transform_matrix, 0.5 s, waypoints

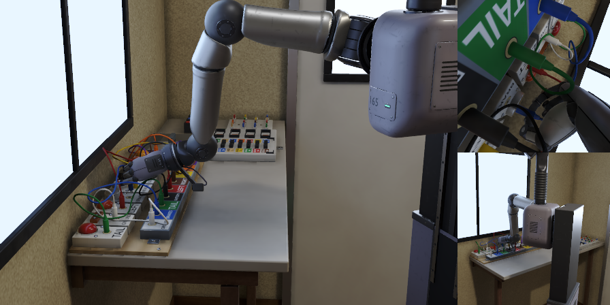R 517 -432 64, 41 -77 -48, 89 45 4, 2, tips 14 28 91, 17 47 92, 6 38 53, -8 36 47. Base. Camera 769 974 543, -32 -90 -28, -94 34 0
matrix: -0.184 0.891 0.415 0.517 0.444 0.452 -0.774 -0.432 -0.877 0.042 -0.479 0.064; gripper: 0.002; thumb: 0.014 0.028 0.091; index: 0.017 0.047 0.092; middle: 0.006 0.038 0.053; ring: -0.008 0.036 0.047
base: 0.000 0.000 0.000

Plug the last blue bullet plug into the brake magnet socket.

matrix: -0.109 0.883 0.456 0.520 0.476 0.449 -0.756 -0.433 -0.873 0.135 -0.469 0.062; gripper: 0.000; thumb: 0.015 0.033 0.088; index: 0.017 0.041 0.090; middle: 0.006 0.038 0.052
